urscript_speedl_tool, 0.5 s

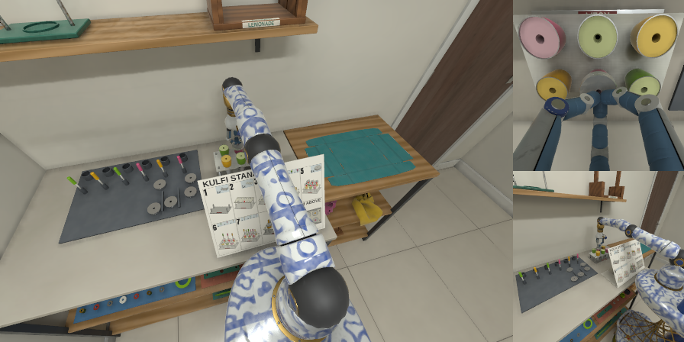R -86 631 700, 0 100 0, -96 0 28, 0, tips 0 -6 146, 10 5 143, -3 5 146. Base. Head -14 50. Camera 763, 0 77 64, 100 0 0

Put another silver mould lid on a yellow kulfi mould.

speedl(in_tool([0.045, 0.025, -0.036, 0.00, 0.00, -0.08]), a=5)
rq_move(196)
set_thumb([0.000, -0.056, 0.008])
set_index([0.033, 0.020, 0.011])
set_middle([-0.054, 0.031, 0.014])
set_base([0.000, 0.000, 0.000])
set_head([0.00, 0.00])
